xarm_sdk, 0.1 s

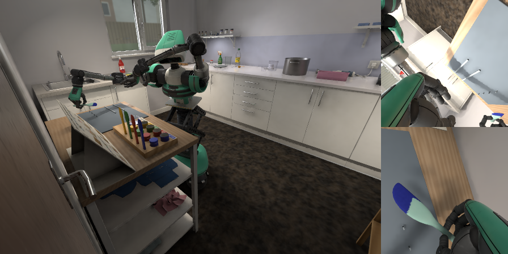R 610 -432 951, -30 -24 -92, 90 25 -36, 1, tips 17 35 106, 19 57 107, 7 45 62, -10 43 56, -22 41 51. L 449 -168 1093, 47 -83 -30, 82 29 49, 28, tips 15 -26 124, 24 -69 126, 6 -68 125, -10 -40 66, -21 -39 60. Base. Camera 1234 761 1347, -78 -43 -46, -47 88 -3
right.set_servo_cartesian([609.6, -432.0, 950.6, -158.6, 7.7, 108.8])
right.set_gripper_position(8)
right.move_thumb(17.1, 35.0, 105.8)
right.move_index(18.6, 57.0, 106.8)
right.move_middle(6.5, 44.9, 62.4)
right.move_ring(-10.1, 42.5, 55.9)
right.move_little(-21.8, 41.4, 51.3)
left.set_servo_cartesian([449.2, -168.2, 1093.1, 121.9, 55.0, 56.6])
left.set_gripper_position(246)
left.move_thumb(15.2, -25.6, 124.3)
left.move_index(23.8, -68.5, 125.8)
left.move_middle(6.0, -68.3, 125.3)
left.move_ring(-9.6, -40.1, 65.8)
left.move_little(-21.2, -38.9, 59.5)
base.move(0.0, 0.0, 0.0)

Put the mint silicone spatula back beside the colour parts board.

right.set_servo_cartesian([619.4, -446.6, 941.9, -162.6, 10.1, 102.7])
right.set_gripper_position(0)
right.move_thumb(17.8, 41.3, 103.2)
right.move_index(19.7, 50.8, 104.0)
right.move_middle(6.5, 45.0, 62.4)
right.move_ring(-10.6, 42.1, 56.3)
right.move_little(-21.4, 41.4, 51.3)
left.set_servo_cartesian([442.6, -154.9, 1107.6, 125.6, 57.9, 61.2])
left.set_gripper_position(247)
left.move_thumb(15.4, -25.7, 124.4)
left.move_index(23.8, -68.4, 125.8)
left.move_middle(6.0, -68.4, 125.3)
left.move_little(-21.0, -38.9, 59.7)
base.move(0.1, -0.1, 0.0)
